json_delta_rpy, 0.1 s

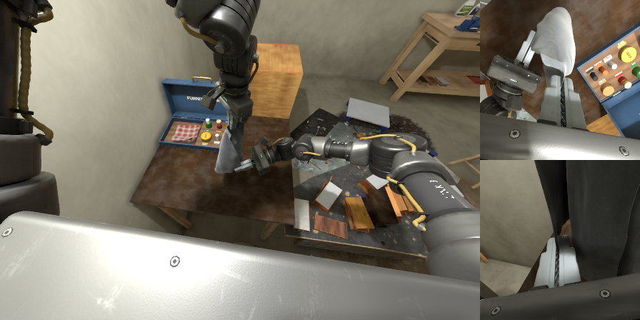R 446 67 164, -41 88 -25, 91 42 0, 2. L 487 87 361, 6 9 -99, 73 67 10, 2. Head 8 56. Camera 121 10 717, 55 8 -83, 14 -99 0

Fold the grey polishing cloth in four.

{"right": {"position": {"x": -0.5, "y": -5.0, "z": 0.0}, "rotation": {"roll": -1.1, "pitch": -0.5, "yaw": -0.4}, "grip": 0.00}, "left": {"position": {"x": -1.5, "y": -0.1, "z": -1.3}, "rotation": {"roll": -0.5, "pitch": -0.1, "yaw": 3.0}, "grip": 0.05}}
